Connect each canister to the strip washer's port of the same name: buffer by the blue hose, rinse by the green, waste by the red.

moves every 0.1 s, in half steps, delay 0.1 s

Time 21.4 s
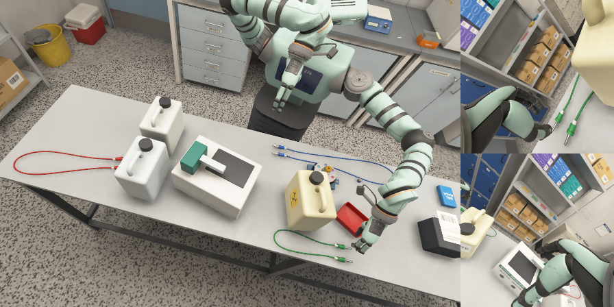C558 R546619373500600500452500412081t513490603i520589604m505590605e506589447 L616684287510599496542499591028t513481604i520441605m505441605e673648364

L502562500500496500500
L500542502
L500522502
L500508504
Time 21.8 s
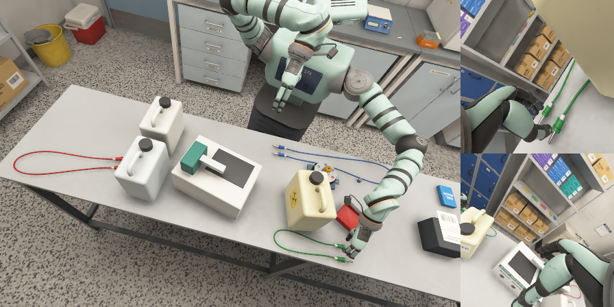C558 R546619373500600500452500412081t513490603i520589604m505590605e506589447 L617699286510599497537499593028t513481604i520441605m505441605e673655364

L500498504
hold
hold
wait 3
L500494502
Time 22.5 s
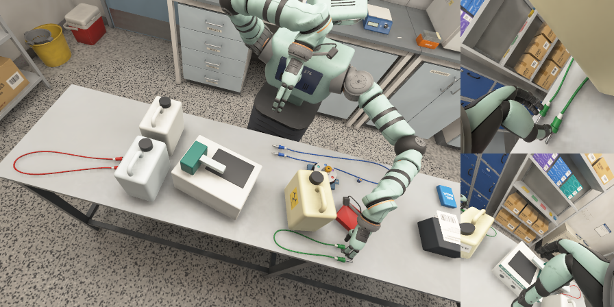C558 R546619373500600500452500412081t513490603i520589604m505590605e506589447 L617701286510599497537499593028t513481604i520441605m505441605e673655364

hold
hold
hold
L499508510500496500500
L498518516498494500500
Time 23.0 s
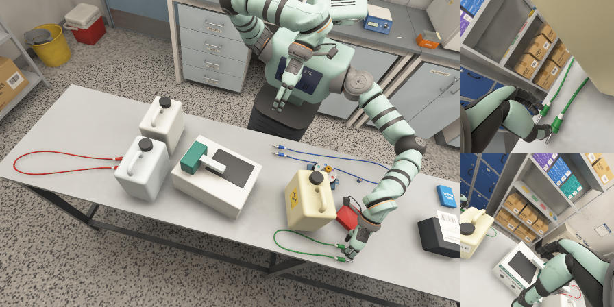C558 R546619373500600500452500412081t513490603i520589604m505590605e506589447 L617700286510599497537499593028t513481604i520441605m505441605e673655364

L498522514498494500500
L499522510
L499516506
L500510504
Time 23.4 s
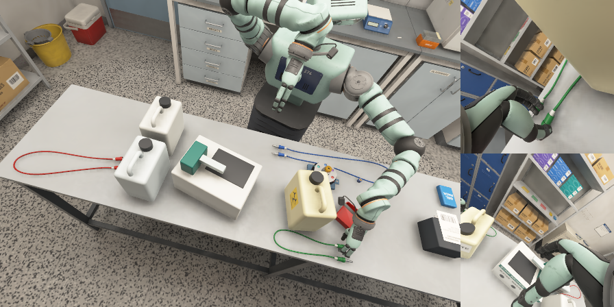C558 R546619373500600500452500412081t513490603i520589604m505590605e506589447 L617706288510599496534500594028t513481604i520441605m505441605e674657364

L500504504
hold
hold
hold
L500496502500500502500
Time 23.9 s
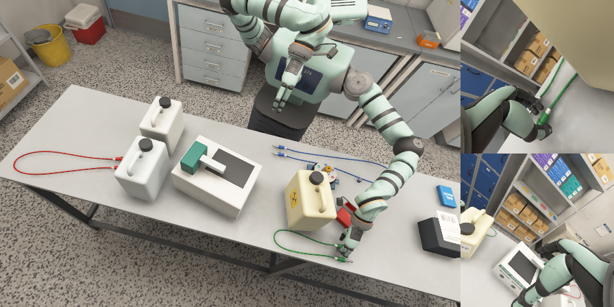C558 R546619373500600500452500412081t513490603i520589604m505590605e506589447 L617708289510599496534500594028t513481604i520441605m505441605e674658365

L500498502
L500500502
L500502504
L500504504
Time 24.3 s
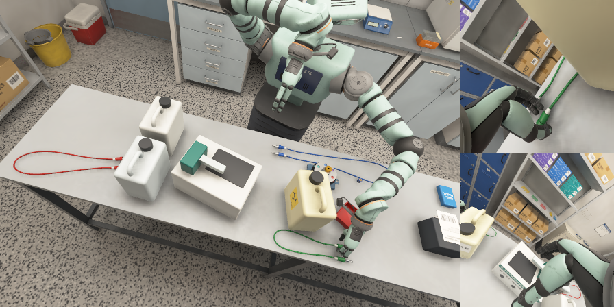C558 R546619373500600500452500412081t513490603i520589604m505590605e506589447 L617708288509599496534500594028t513481604i520441605m505441605e674658365

L500502504
L500502502
L500504502
L500504504
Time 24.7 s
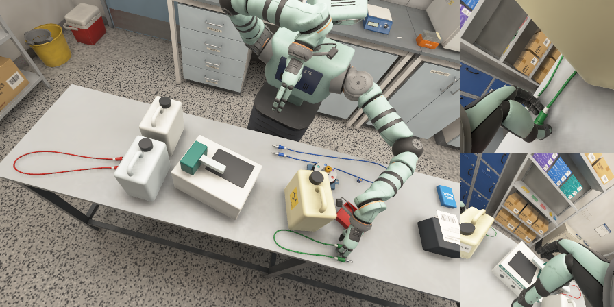C558 R546619373500600500452500412081t513490603i520589604m505590605e506589447 L617710288509599496534500594028t513481604i520441605m505441605e674659365

L500502504
L500504504
L500506502
L500496502
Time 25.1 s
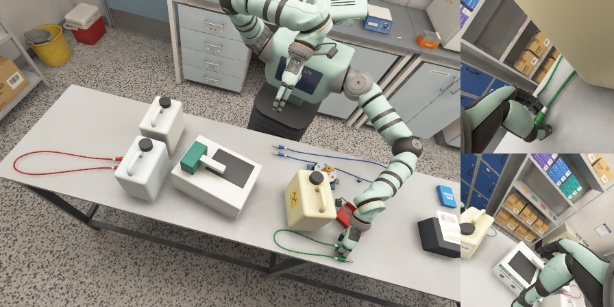C558 R546619373500600500452500412081t513490603i520589604m505590605e506589447 L617710289509600496534501594028t513481604i520441605m505441605e674659365

hold
hold
hold
Li500499500
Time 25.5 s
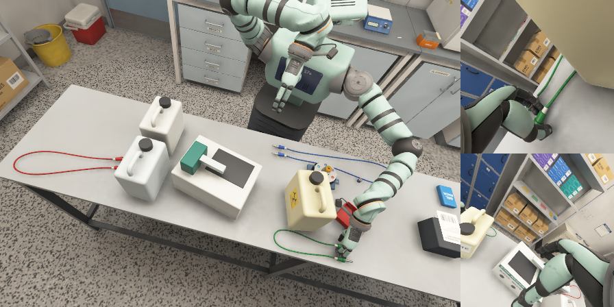C558 R546619373500600500452500412081t513490603i520589604m505590605e506589447 L617710288509599496534500594028t513481604i520441605m505441605e674659365

hold
L500498502
L500500500
L502500498
hold
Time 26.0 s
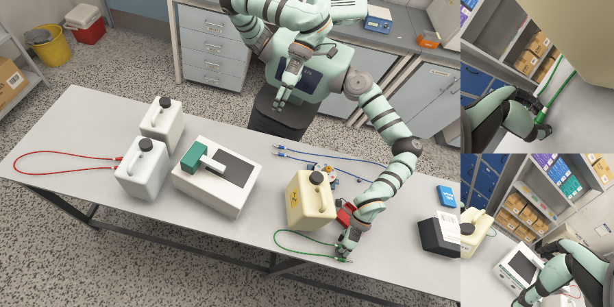C558 R546619373500600500452500412081t513490603i520589604m505590605e506589447 L617710288509599496534500594028t513481604i520441605m505441605e673659365

Li499498500
L500500502i500499500
Lt500495500i500504500m500504500
Li500503500
Li500504500m500504500
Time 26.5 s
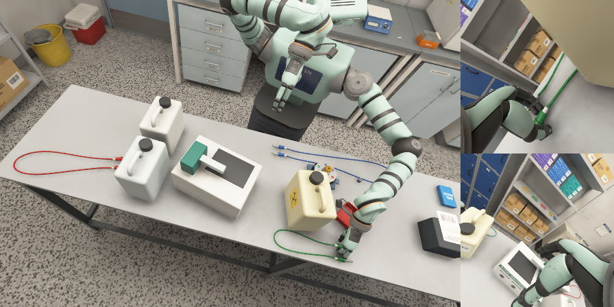C558 R546619373500600500452500412081t513490603i520589604m505590605e506589447 L617710288509599496534501594027t513481604i520441605m505441605e673660365

Lt500496500i500504500m500504500
L500500504502500498500t500496500i500504500m500504500
Li500505500m500504500
Lt500496500i500505500m500505500
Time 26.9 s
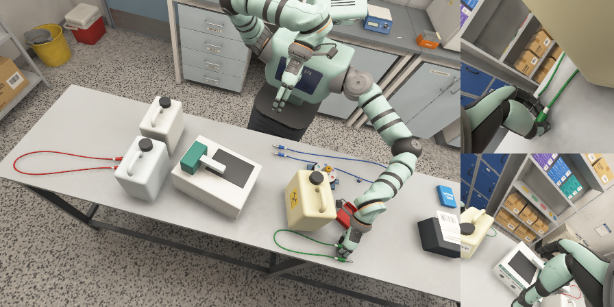C558 R546619373500600500452500412081t513490603i520589604m505590605e506589447 L617710288509599496534500594017t513475604i520444605m505447605e673659364

Lt499496500i500506500m500505500
Lt499501500i500506500m500499500
Li500507500
Lt500494499i499504499m500504499
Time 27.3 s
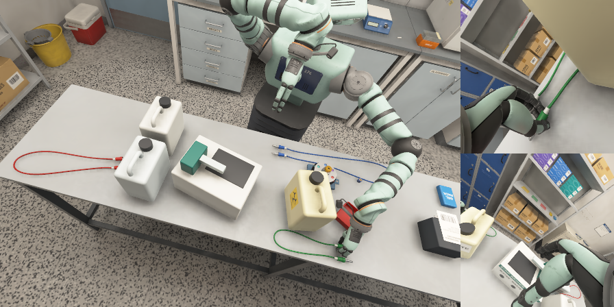C558 R546619373500600500452500412081t513490603i520589604m505590605e506589447 L617710288510599497534500594013t513474605i521447606m506449606e673659364

Lt501485496i498506497m500508497
Lt502479493i498508496m499510496
Lt503479492i498509496m499510496
L500496504
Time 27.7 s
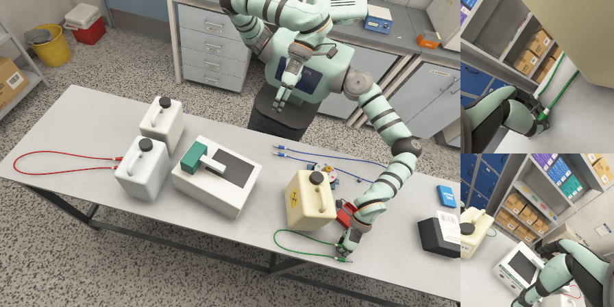C558 R546619373500600500452500412081t513490603i520589604m505590605e506589447 L617710288510599497534500594011t513473605i520449605m506450605e673659364

L500486504
L500470502t502481493
L500456504
L500456504
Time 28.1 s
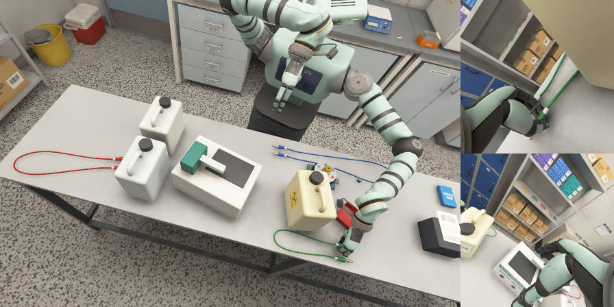C558 R546619373500600500452500412081t513490603i520589604m505590605e506589447 L617708288510599497534499594010t513472604i519449605m505450606e673658364

L500466502
L502478502
L504488502
hold
